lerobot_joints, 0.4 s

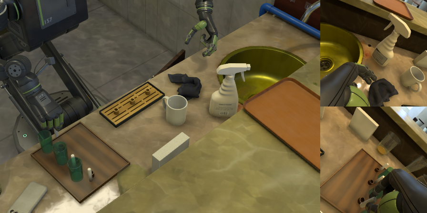R joints 72 74 -68 123 -118 70 -134, 455 -293 100, 0 0 -100, 100 8 0, 0, tips 15 36 124, 16 57 125, 7 44 65, -10 41 58, -22 42 52. L joints 52 69 -43 93 102 -56 49, 533 301 142, 0 -81 -59, -94 -20 28, 64, tips 15 -7 124, 24 -86 125, 6 -86 125, -10 -40 66, -21 -39 60. Torso joints 259. Base. Camera 1336 -747 1153, -48 51 -71, 71 70 2
{"right_j1.pos": 72.1, "right_j2.pos": 74.1, "right_j3.pos": -68.1, "right_j4.pos": 123.0, "right_j5.pos": -117.5, "right_j6.pos": 69.8, "right_j7.pos": -133.7, "right_grip.pos": 0, "right_thumb_x.pos": 14.9, "right_thumb_y.pos": 35.7, "right_thumb_z.pos": 123.9, "right_index_x.pos": 16.0, "right_index_y.pos": 57.5, "right_index_z.pos": 125.3, "right_middle_x.pos": 6.6, "right_middle_y.pos": 43.9, "right_middle_z.pos": 65.3, "right_ring_x.pos": -9.6, "right_ring_y.pos": 41.0, "right_ring_z.pos": 58.1, "right_little_x.pos": -21.6, "right_little_y.pos": 41.5, "right_little_z.pos": 52.1, "left_j1.pos": 52.2, "left_j2.pos": 69.4, "left_j3.pos": -43.3, "left_j4.pos": 92.8, "left_j5.pos": 101.5, "left_j6.pos": -56.0, "left_j7.pos": 49.2, "left_grip.pos": 67, "left_thumb_x.pos": 14.8, "left_thumb_y.pos": -7.4, "left_thumb_z.pos": 124.1, "left_index_x.pos": 23.8, "left_index_y.pos": -86.2, "left_index_z.pos": 125.4, "left_middle_x.pos": 6.4, "left_middle_y.pos": -86.5, "left_middle_z.pos": 125.0, "left_ring_x.pos": -9.9, "left_ring_y.pos": -40.2, "left_ring_z.pos": 66.2, "left_little_x.pos": -21.4, "left_little_y.pos": -39.1, "left_little_z.pos": 59.6, "t1.pos": 258.9, "forward.pos": 0.0, "left.pos": 0.0, "turn_left.pos": 0.0}

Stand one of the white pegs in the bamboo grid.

{"right_j1.pos": 81.8, "right_j2.pos": 65.5, "right_j3.pos": -68.4, "right_j4.pos": 122.8, "right_j5.pos": -113.1, "right_j6.pos": 79.2, "right_j7.pos": -130.9, "right_grip.pos": 0, "right_thumb_x.pos": 15.2, "right_thumb_y.pos": 42.9, "right_thumb_z.pos": 121.9, "right_index_x.pos": 17.1, "right_index_y.pos": 50.4, "right_index_z.pos": 123.1, "right_middle_x.pos": 6.5, "right_middle_y.pos": 44.3, "right_middle_z.pos": 64.7, "right_ring_x.pos": -10.1, "right_ring_y.pos": 41.5, "right_ring_z.pos": 57.8, "right_little_x.pos": -21.1, "right_little_y.pos": 41.0, "right_little_z.pos": 52.4, "left_j1.pos": 52.6, "left_j2.pos": 69.3, "left_j3.pos": -43.2, "left_j4.pos": 92.8, "left_j5.pos": 101.5, "left_j6.pos": -56.4, "left_j7.pos": 49.5, "left_grip.pos": 67, "left_thumb_x.pos": 14.8, "left_thumb_y.pos": -7.7, "left_thumb_z.pos": 124.0, "left_index_x.pos": 23.8, "left_index_y.pos": -86.4, "left_index_z.pos": 125.4, "left_middle_x.pos": 6.3, "left_middle_y.pos": -85.8, "left_middle_z.pos": 125.0, "left_ring_x.pos": -10.0, "left_ring_y.pos": -40.8, "left_ring_z.pos": 65.8, "left_little_x.pos": -20.9, "left_little_y.pos": -39.1, "left_little_z.pos": 58.9, "t1.pos": 255.4, "forward.pos": 0.0, "left.pos": 0.0, "turn_left.pos": 0.0}
